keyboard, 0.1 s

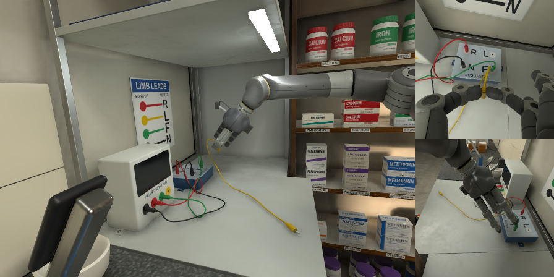R 22 202 871, -58 76 28, 32 -10 94, 6, tips 0 -17 158, 30 97 175, 0 12 160, -30 94 176. Base. Camera 352, -1 19 98, 100 6 0

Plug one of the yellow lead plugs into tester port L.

> a19 r3 w16 i1 j4 x6
